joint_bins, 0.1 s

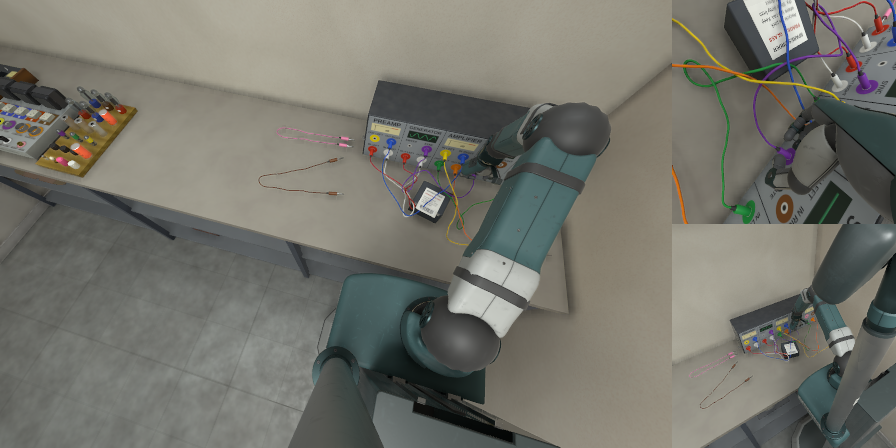R joints 14 58 84 19 -100, 655 -181 977, 21 -66 -72, 26 75 -61, 14, tips 17 27 106, 17 68 108, 6 44 75. Torso joints 827. Base. Camera -2 189 1756, 40 11 -91, 26 -96 0

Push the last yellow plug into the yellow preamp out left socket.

133 129 130 121 136 38 128 128 128 128 128 128 128 128 128 128 128 128 128
